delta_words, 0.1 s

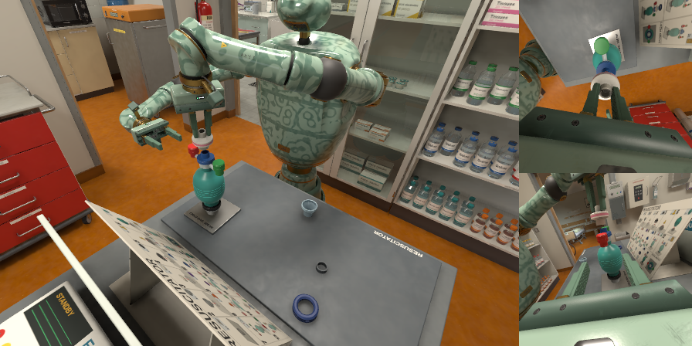R -275 417 701, 77 0 -64, -64 0 -77, 60. L -141 317 587, -6 99 14, -92 0 -39, 21. Base. Camera 625, 1 61 79, 100 -2 0

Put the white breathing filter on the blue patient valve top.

R right 0 tipaway 0 L right 1 down 1 near 2 tipaway 0 close 3 B500500500
